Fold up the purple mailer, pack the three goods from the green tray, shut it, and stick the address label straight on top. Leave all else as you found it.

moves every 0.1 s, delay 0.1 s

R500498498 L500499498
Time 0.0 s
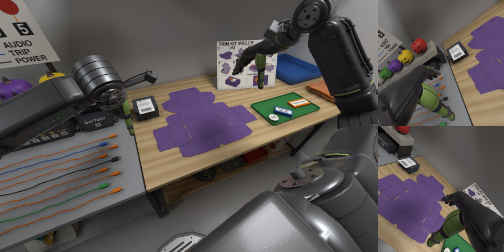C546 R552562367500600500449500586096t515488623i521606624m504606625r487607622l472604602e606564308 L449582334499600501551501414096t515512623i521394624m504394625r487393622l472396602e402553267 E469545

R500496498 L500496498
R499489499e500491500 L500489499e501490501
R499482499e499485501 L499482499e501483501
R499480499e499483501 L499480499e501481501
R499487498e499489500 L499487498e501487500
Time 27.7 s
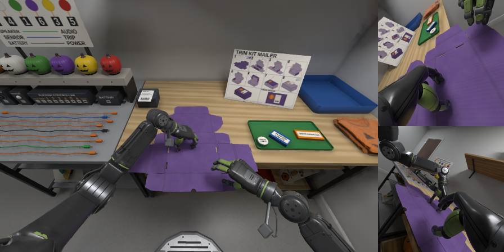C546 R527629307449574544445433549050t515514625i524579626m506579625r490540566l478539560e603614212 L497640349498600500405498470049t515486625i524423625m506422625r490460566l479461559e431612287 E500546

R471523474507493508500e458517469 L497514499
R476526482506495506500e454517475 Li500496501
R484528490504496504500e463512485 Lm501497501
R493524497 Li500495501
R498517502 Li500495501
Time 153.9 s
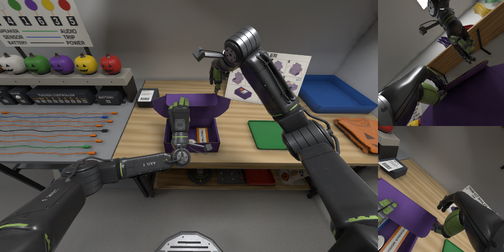C547 R524576376499599510494490599036t515521624i524572625m506573625r490540567l479539559e573575307 L495591368498500600501600500000t517460623i525446626m509446625r491459557l479460553e425603293 E500546

R469513506497503500500e477491505 L500509501502500501500r499499499
R484520503499502500500 L499507501t504477489m503514493l500499499
R495520502
R499513501
R501506500
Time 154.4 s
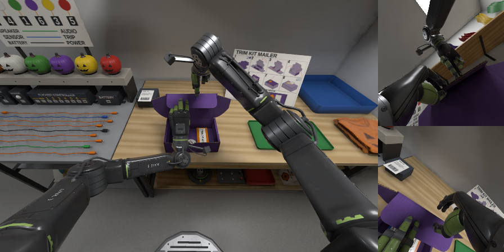C546 R509584379501600505499495600036t515521624i524572625m506573625r490540567l479539559e562572310 L495593369499490600500600510000t516459623i524445626m504445626r490458556l478458551e427604293 E500546

R501501499 Lt502477489m500515492r500499499
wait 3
Lt501477489i496515494
R501499500
R502499500
hold
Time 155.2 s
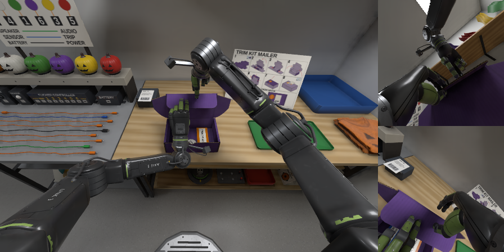C546 R509586379500600505499495600036t515521624i524572625m506573625r490540567l479539559e562573309 L495593369499491600500600509000t517459623i525445626m505445626r490457556l478458551e427604293 E500546

hold
Li496514494
hold
L500499499500500500500
hold
L500501500
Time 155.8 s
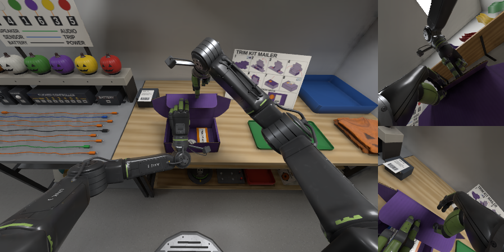C547 R509586379500600505499495600036t515521624i524572625m506573625r490540567l479539559e563573309 L495592368499490599501599510000t516459623i524446626m505446625r490457556l478458551e427604293 E500546

Li497512495
L500499499500500500500
hold
hold
hold
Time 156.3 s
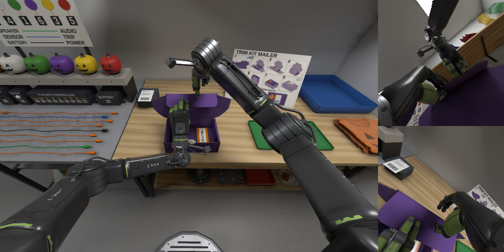C547 R509586379500600505499495600036t515521624i524572625m506573625r490540567l479539559e563573309 L495591368499489599501599511000t516459623i524446626m505446625r490457556l478458551e427604293 E500546

hold
R500501499t500504500i500495500m500496500 L500506501497500501500t501488495i499506498m500507496
R500503498 L500510502496499501500t500501500i500501500m500501500
R500505498i500495500m500496500 L500511500t500502500i500498500m500498500
R500507499500499500500t500503500i500495500m500496500 L500509496498500500500t500504500i500496500m500497500
R500509499t500503500i500495500m500496500 L500509489t499511501i499490499m500491499r500501502l500501501
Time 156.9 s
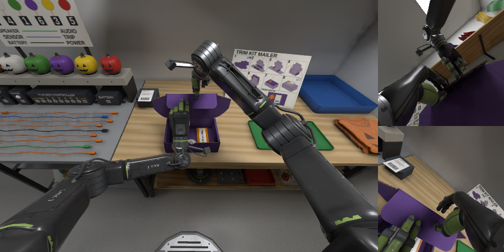C547 R509588379500600505499495600028t515525624i524567625m506569625r490540567l479539559e563574309 L495594368499492600500600508004t516461623i526441627m505441627r490457556l478458551e427605293 E500546

R500509499i500495500m500496500 L499509482498501499500t499514501i499489498m500487498r500502506l501502505
R500512499t500500501i500495500m500496501 L494506478495502496500i498489498m500489499r500501504l500501504
R500514500t500497501i500495500m500496501 L487503479491504492500i499495499m501495499r500503504l501502504
R500512500501500500500i500500499m500495500 L479499483486506486500i499499500m501500500r500501505l500501504
R501510500i500501499m500494499 L473495486482508482500l501501504e464495486
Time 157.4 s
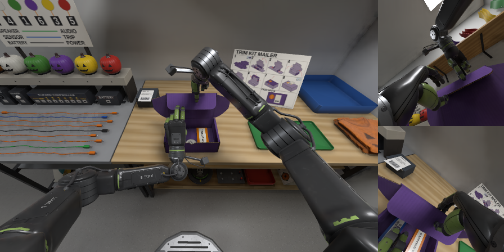C547 R509592379500600505498495600022t514524625i524561626m506562626r490540567l479539559e563577308 L491598359503503600509600497030t515475624i524429625m506429625r490460561l478461555e421608288 E500546

R501507499m500494500 L471494487480510481500e460490485
R500504499t501509499i499496500m500497499r500500499 L470494487479510480500i500501500m500501500r500500502e459487483
Rt501511498i499495499r500500498l500500499 L469494487479510480500r500500501l500500501e459484481
Rr500500497 L470494488480510481500e459480480
Rm500497498l500500498 L470494488480509481500e459475478
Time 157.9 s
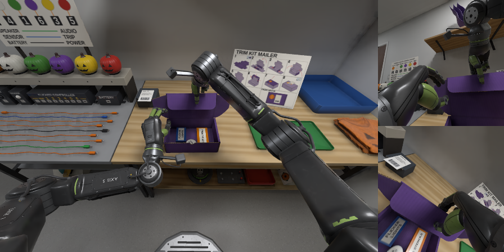C547 R509594379500600506498494600019t514525624i523560625m506560626r490540565l478539559e564578308 L476597352528534590538582457029t515475624i523431625m506431625r490460566l479461559e400602279 E500546

Rt501509498i500497499m500496498r500500498 L470495489480509480500e459469476
Rt501510498i500496499r500501498l501500498 L470497496480510480500
Rt501512498i499495499m500495498 L470499507480510481500
Rt501513497i499494499m500494498r500501498 L471503523480509482500
Rt502514496i499493498m500493497l500501499 L472507539480508483500
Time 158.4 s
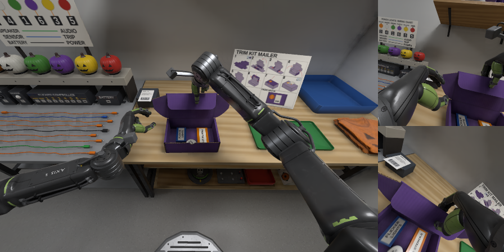C547 R509594379500600506498494600017t514527624i524559625m506559625r490541562l479540556e564578308 L461597351558548566550542424029t515475624i523431625m506431625r490460566l479461559e380585266 E500546

Rt502514496i499492498m499492497 L472509548481508483500
Rt502515496i499492497m499492497r500500499l500500499 L473509550483508483500e500479514
L478506540487506487500
Rt502515496i499493498m500493498r500500499l500500499 L485502527491504492500
Rt502516495i499493498m500494498r500500499 L493501513495502496500
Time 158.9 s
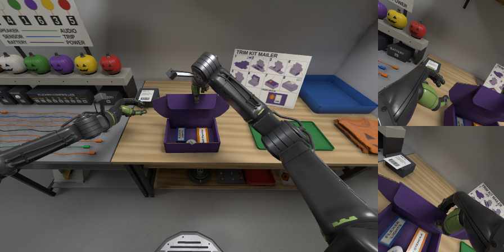C547 R509595379500600506498494600008t515532623i523555624m506555624r490541561l479540555e564578307 L449601372580544541545503411029t515475624i523431625m506431625r490460566l479461559e377573268 E500546

Rt502517495i498492498m500493498l500501499
Rt501517494i498491497m500492497r500501499 L501500499500500501500
Rt501517494i498491497m500492497r499501499l500500499
Rt501514495i499493497m499494497r500500499
Rt500505499i500498499m499498499r500499500
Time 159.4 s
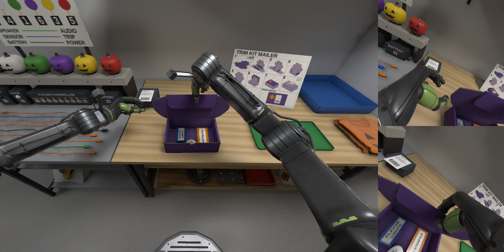C547 R509594379500600506498494600002t515535623i523552624m507552624r490542559l478541554e564579307 L448601374581544539544500410029t515475624i523431625m506431625r490460566l479461559e377571271 E500546

Rt500499500i500502500m500502500l500500501
Rt500497500i500504500m500504500r500500501
Rt500496500i500505500m500506500
Rt500484500i501514500m500516500r500500502l501499502
Rt501475500i501528500m500525500l501498503
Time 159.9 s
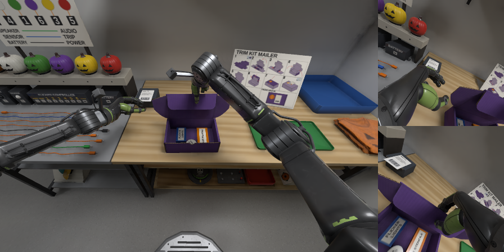C547 R509594379500600506498494600014t514529624i524558624m506559624r490541560l478541554e564578307 L448601375581544539544500410029t515475624i523431625m506431625r490460566l479461559e377571271 E500546

Rt501474499i500528499m500526500r500500502l501499504
Rt501480498i499516500m500514501r500500502
Rt501489498i499502501m500503501r500500502l500500502 L502499499
Ri500496501r500500502
Rt501501500r500500502l500500501
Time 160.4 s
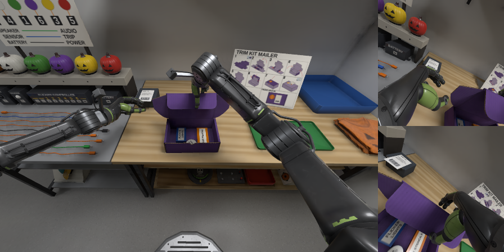C547 R509594379500600506498494600070t516498622i524584625m506583625r490541563l479539559e564578307 L448601375581544539544500410029t515475624i523431625m506431625r490460566l479461559e377571271 E500546

Rt502505501
Rt500507501
Rt500508501r500499501
Rt499507501
Rt499506500
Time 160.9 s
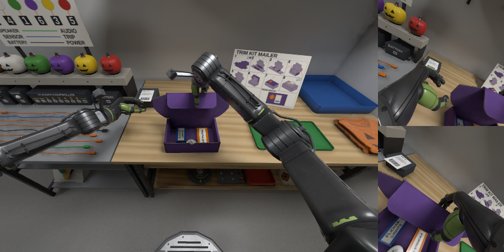C547 R509594379500600506498494600063t516504623i524582625m506582625r490541565l479539559e564578307 L448601375581544539544500410029t515475624i523431625m506431625r490460566l479461559e377571271 E500546

Rt499505500
Rt499505500
hold
Rt499504501
hold
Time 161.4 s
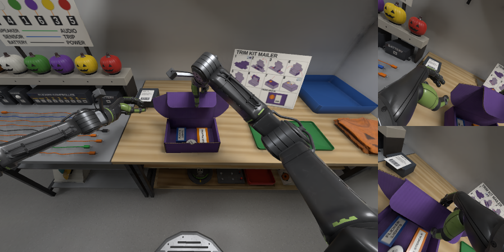C547 R509594379500600506498494600058t515509624i524582625m506582625r490540566l479539559e564578307 L448601375581544539544500410029t515475624i523431625m506431625r490460566l479461559e378571271 E500546

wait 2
Rt499501500
R502498499
R501496499
R501494499
R501491499t499500500
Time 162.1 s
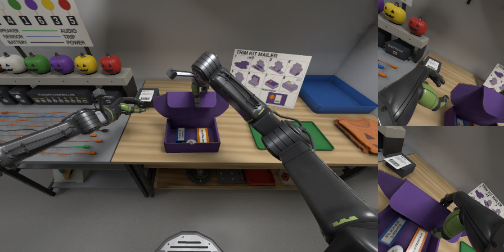C547 R509594379500600506498494600057t515511624i524582625m506582625r490540566l479539559e564578307 L448601375581544539544500410029t515475624i523431625m506431625r490460566l479461559e377571271 E500546

R501485499
R502479499500500501500
R507475497500501503500
R515476495501503507500t500499500
R528482490502505514500t501501500
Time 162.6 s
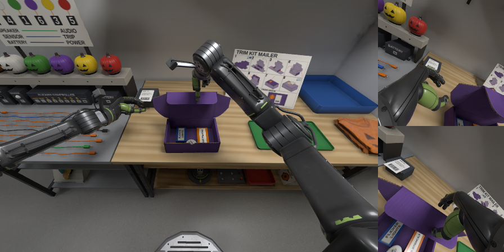C547 R510586378498600506499494600057t514510624i524582625m506582625r490540566l479539559e564574308 L448601375581544539544500410029t515475624i523431625m506431625r490460566l479461559e378571271 E500546

R541491486503507521500
R549497483504508525500
R552500483504508527500t500501500e550535467
R551503484504509528500
R549507487504509528500
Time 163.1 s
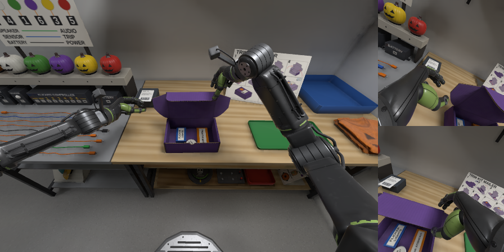C547 R529581372463592515515490598056t515511624i524582625m506582625r490540566l479539559e585587298 L448601375581544539544500410029t515475624i523431625m506431625r490460566l479461559e377571271 E500546

R544518495504509527500
R540529503504509527500
R536539510504508527500
R532541513504508525500
R524534511503507519500
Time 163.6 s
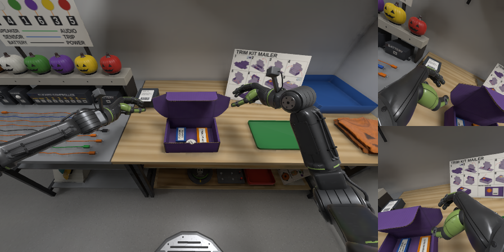C547 R551591372427561530535495594056t515511624i524582625m506582625r490540566l479539559e598607274 L448601375581544539544500410029t515475624i523431625m506431625r490460566l479461559e377571271 E500546

R516523507502505513500
R508511503501503507500
hold
hold
hold
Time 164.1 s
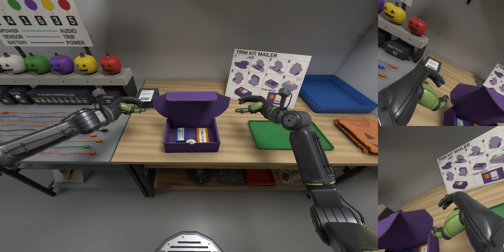C547 R558601376418543538543500591056t515511624i524582625m506582625r490540566l479539559e595614266 L448601375581544539544500410029t515475624i523431625m506431625r490460566l479461559e377571271 E500546

L500499499
hold
L501499499
R500498498 L502498499
hold
R500499499
hold
R499499500t500506500i500494500m500494500 L501499500
R494499507t500512500i500488500m500488500 L508499506
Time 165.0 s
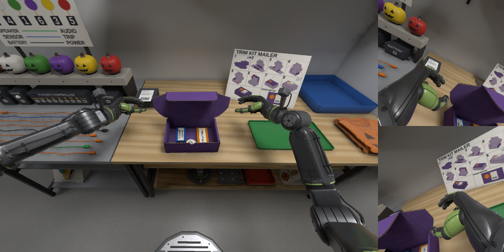C547 R558601375418544538543500591056t515511624i524582625m506582625r490540566l479539559e595614266 L448601375581544539544500410029t515475624i523431625m506431625r490460566l479461559e377571271 E500546

R486498514t500512500i500488500m500488500 L516500514
R476498517500499500500t500504499i500498500m500498499 L525500517
R471499515t501513497i499494499m500494498r500500498l500500498 L531500515
R474498508t500502500i500498500m500497500r499500500l501500500 L528499508
R481498501t501511498i499492499m500492499r500500499l500500499 L520498501
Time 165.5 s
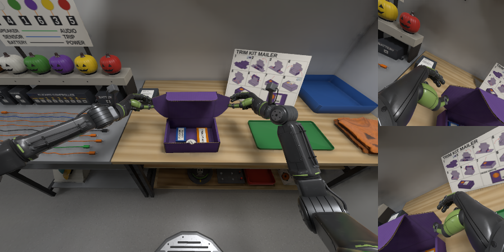C547 R550601382418544537542501591035t515522624i524572625m506572625r490540566l479539559e589614273 L456601381581544539543500410029t515475624i523431625m506431625r490460566l479461559e384574280 E500546

R490498497t500495502i500501501m500501501r500500501l500500501 L511498498501500501500
Rt500497501r500500501
hold
hold
hold
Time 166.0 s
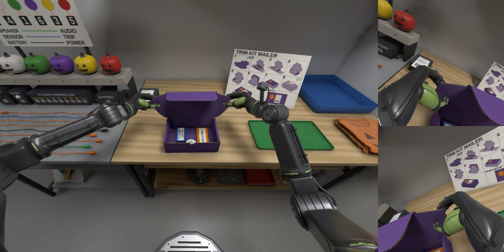C547 R544601383418544537542500591029t515525624i523569626m506569625r490540566l478539559e586614275 L463601382580544539544501410029t515475624i523431625m506431625r490460566l479461559e387577282 E500546

Rt500499500
R500498499e507496501
Re520488500
Re528482500
Re529478501
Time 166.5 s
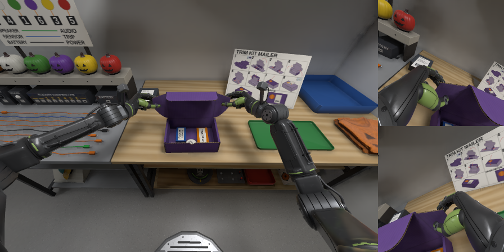C547 R543601383418544538542500591030t515524624i523569626m506569625r490540566l478539559e590612275 L463601382581544539544501410029t515475624i523431625m506431625r490460566l479461559e387577282 E500546

Re527477502
Re525476502
R500500498e522476503
Re520475503
Re517475504
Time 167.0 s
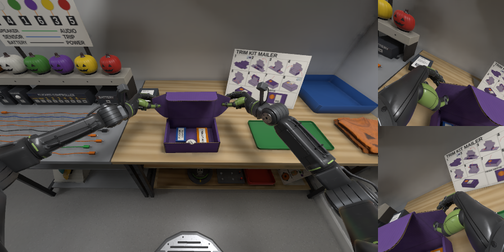C547 R543601383418544538542500591030t515524624i523569626m506569625r490540566l478539559e603600275 L463601382581544539544501410029t515475624i523431625m506431625r490460566l479461559e386577282 E500546

Re515475504
Re512476505
Rt500505500i500494500m500495500e510479504 Lt500496500i500504500m500504500
R501499498
Rt500505500i500493500m500495500 L500498498500499500500i500504500m500504500
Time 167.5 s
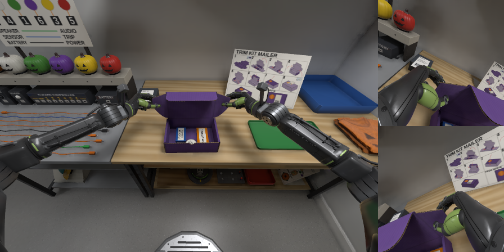C547 R544601383418543538542500591026t515526624i523567626m506567625r490540566l478539559e611588277 L463601382581544539544501410026t515474624i523433625m506433625r490460566l479461559e386576282 E500546

R499499497t500505500i500493500m500495500 L500498497t500497500i500504500m500504500
R499499497501501500500i500494500m500495500 L500499497500499499500t500497500i500504500m500504500
Rt500504500i500493500m500495500 L500499498500499499500i500504500m500504500e500500500
R499499497500501500500t500504500i500493499m500495500 L500499497t500497500i500504500m500504500
R500498497500502501500t500505500i500493499m500495500 L501499497501498500500t500497500i500504500m500504500
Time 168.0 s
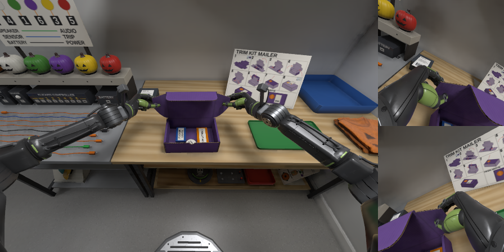C547 R544601382419543539543500590010t515533624i524557626m506560625r490540566l478539559e611588276 L463601382580544541545500411015t516469624i523439625m506439625r490460566l479461559e386577282 E500546

R499499496501503501500t500505500m500495500 L501499496501497499500t499497500i500504500m500504500
R497500492501505501500t499505500i500497500m500495500 L503500493501495499500t499497500i500504500m500505500
R496499489501507502500t499500500i500501500m500495500 L503499489501492498500t500497500i500504500m500505500
R494500485502511503500t500505498i499497499m500498498 L506500485502489497500t500497500i500505500m500505500
R492500483503514504500t502512495i498494497m500495496r500501498l501500498e484532487 L508500483503486496500t500496500i500505500m500499500
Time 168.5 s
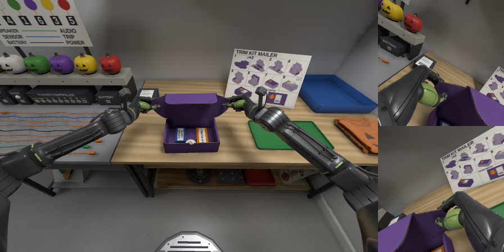C547 R543601380421541545550500587002t515536625i524552626m506555627r490540566l478539559e610593273 L464601379577542548552501415006t515465624i523444625m507444625r490460566l479461559e386582280 E500546

R489500481504516505500t503518493i498492497m499492495r500500497e478535487 L511500481504484496500t501500500i500501500m500502499
R487500481504517505500l501500497e471537488 L514501481505483496500t501494498i499502498m499505497r500499499l500500499
R483501481505518505500t503515495i498492497r500500497e464538490 L518502482505483496500t502488496i499505497m499509496r500500497l501500497
R481501483505518505500t504513495m500490495r500500497l501500497 L521502483505483495500t502484494i498507497m499509496r500500497e534535505
R477501484505517505500t504511496i497489495 L525504484505483495500t502488496m499510495r500500497e543541503
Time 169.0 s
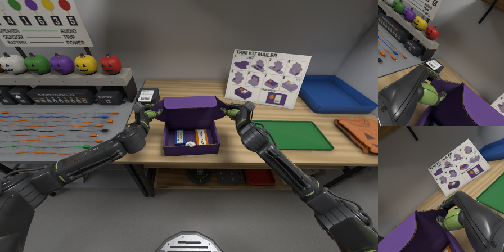C547 R538602371438531572576499566000t514542623i524553626m505556626r490540562l479539556e598611267 L468602370560532574577502436000t515461623i523447624m506444626r490459564l479461558e394596279 E500546

R476502486506517504500r500500497l500500498 L525505487506483496500i498507497m499512494r500500497l501499497e550542500
R476504489506516503500t502514495i497489496m500494497l500500498 L525506490506484497500e553537498
R474504491505514503500 L527507492505486497500t501490496m500511495r500499497
R476503493504509503500t500515494m499491496r500501498l500501498 L525507495504490497500t501491496r500499497l500500498
R481501495503505502500 L520506497502494498500m499513494l500500498
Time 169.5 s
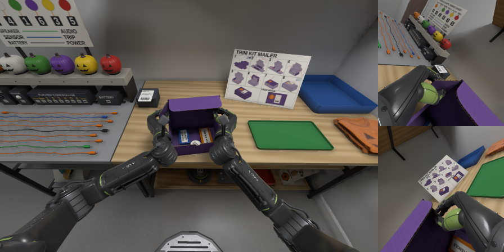C546 R531604366464521591593499537006t518540623i524561628m507560627r490540559l479539553e574625264 L476603365535521591593502464000t516456622i524443626m507442626r490459559l479460554e417614279 E500546

R486501497 L513504499501498499500t500489496m498510496
Rt499513495r500501499l500501499 Lt500488495i498510497r499499498l500499499
Ll500499499
Li498511496
Rr499501499l500501499
R488499499500494500500 L509504500499501500500t499489495r500499500l500499499
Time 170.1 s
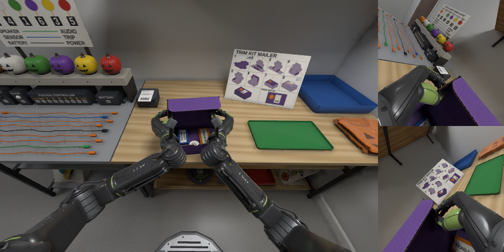C546 R530604366469519593595500531005t517540623i524561628m506560627r490542557l478541551e568627264 L478604365530518594595501470001t517458623i524442626m507442627r490458556l479459551e424616279 E500546

R488500499500492500500 L510503500499499500500
R488501499499489500500 L512504499499498500500
R487502497499487500500 L513505498499497500500e521507498
R487506493500488500500 L513508494499497500500t500490496m499512494e522511491
R487511488500490500500 L512513489498499500500e516511489
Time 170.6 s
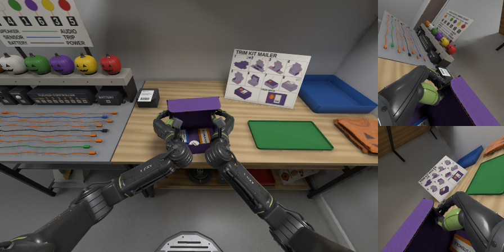C546 R529605365462519590592500539008t517539624i524564628m506562628r490542556l478542551e571627263 L479604364521517596598501479001t517458622i524441626m507441627r490457556l478458551e429618279 E500546

R489517485 L510517485498501500500e506509489
R491520485499493500500 L507519484
R492518489 L505517489
R493513493 L504512494
L504508497
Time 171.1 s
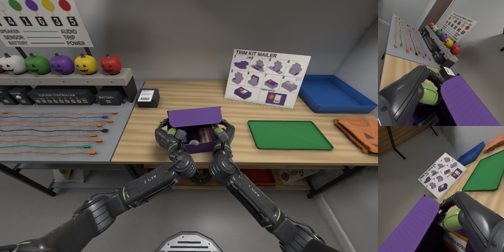C546 R529612359458518589590499543008t516539624i525565629m506559627r490542556l478542551e576628255 L480610358518518597598501481001t517458622i525441626m507442627r490457556l478458551e432623274 E500546

Rt502516494m500489495r500501500
hold
hold
R496501500 Lt500493497i498509497m499508497
R501501501 L504503501t500498499i499503499m500502499
R506501502e514495500 Lt500501500i500499500m500499500
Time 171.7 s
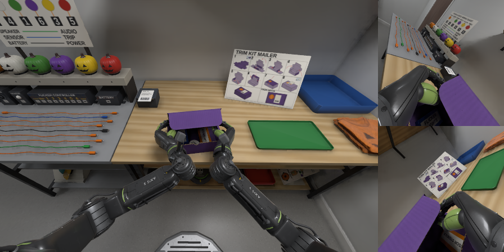C546 R530613358457519588590500544007t516539624i525564628m507558626r490543556l478542551e577628254 L480611357519518597598501481001t517458622i525441626m506442626r490457556l478458551e431623273 E500546

R510500502e517494500 L503503501t500503500i500497500m500496500e502503495
R508500501 L502502499t499506500i500494499m500494499e503505492
R504500500i498486495 L500501495t498521502i501482499m500482499r500500503l500501501e502505491
R501501500 L497500485499502502500t498520502i500485498m499483498r500501504l501502505
Rt501515494i498489496m499493497 L492499476497504504500t498516501i498488498m499484497r500504505l500502504
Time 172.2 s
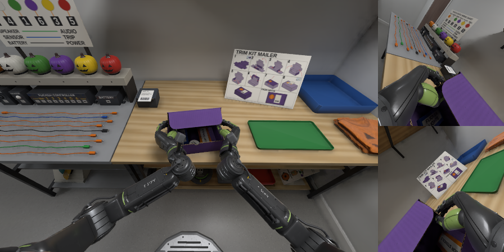C546 R535613359455519587589500546000t516541623i524557627m507555625r490543556l478542551e582627253 L480612356520519596598501479018t517466623i525432626m507433626r490457557l478458551e432625270 E500546

R499500499 L483497471493508508500i498498499m500496499r500502506l501502504
L477495471488512512500t500503500i499502500m500502500r500500504l500501505
L476490476485515516500i500503501m500504501r500499503l501500504e453485494
L479486484484517518500r500500502e456479504
L489480495483517518500t500501500e470476517
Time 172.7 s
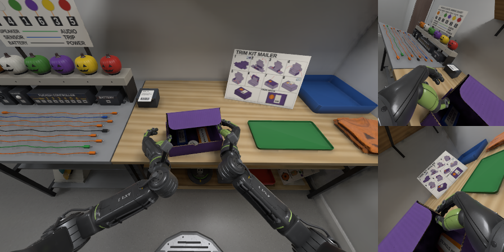C546 R535614359455519587589500546000t516541623i525556627m506555625r490543556l478542551e583626253 L472611342531539587592513462044t515482624i524423625m506423625r490459564l478461558e415623263 E500546

L500475503483517518500r500501501l500500501e487476530
L509471509483517518500e500474540
L512470511483517519500e508472545
L514468512483518519500e510464549
L514469512482518519500e512459548
